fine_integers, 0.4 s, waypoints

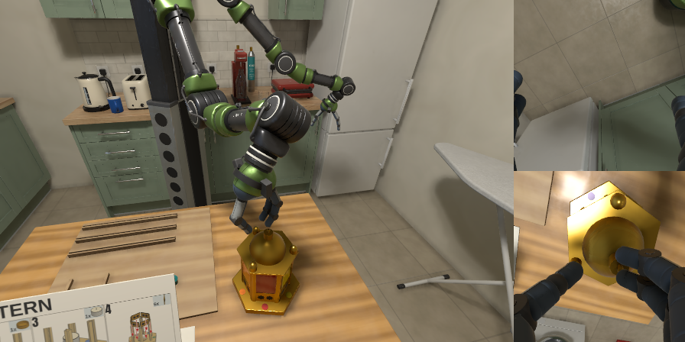R 483 -595 1097, 4 3 -100, 59 81 4, 29, tips 0 -23 146, 12 23 147, -12 22 147. L 568 399 953, 0 0 -100, -100 0 0, 126, tips 0 75 145, 12 -74 147, -12 -74 147. Base. Camera 601 -964 1484, -26 80 -54, 95 31 1
48346,-59465,109747,9697,29563,575,2868,0,-2340,14588,1152,2262,14670,-1152,2215,14674,56837,39921,95264,22197,-22225,-33,12610,0,7518,14543,1152,-7409,14653,-1152,-7409,14653,0,0,0

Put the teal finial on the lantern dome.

34307,-63772,101088,13384,28335,110,2889,0,-2355,14584,1152,2279,14664,-1152,2286,14668,56765,39879,95319,22205,-22233,-41,12610,0,7519,14542,1152,-7410,14652,-1152,-7410,14652,10,11,4
